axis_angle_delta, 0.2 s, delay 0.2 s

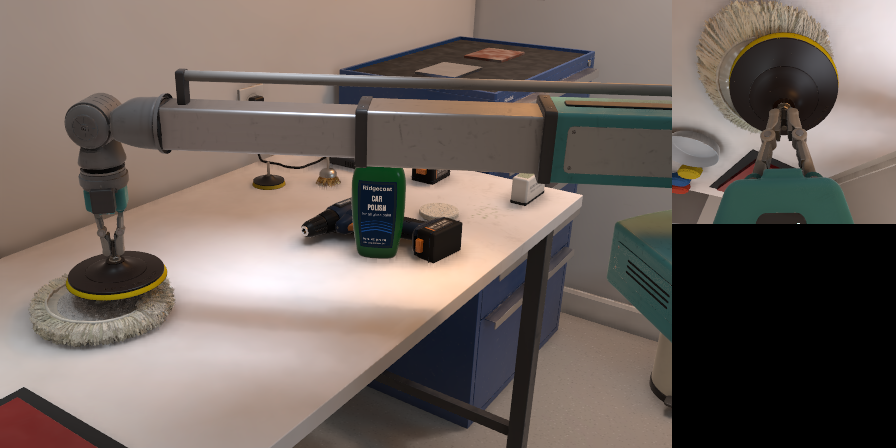R 312 907 906, 0 -1 -100, 0 -100 1, 5. Camera -761 726 1388, 91 -13 -39, -14 -99 0

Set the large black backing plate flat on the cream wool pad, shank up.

position: -0.7 3.0 0.1; rotation: 0.95 0.23 0.19 0.2; gripper: 0.0
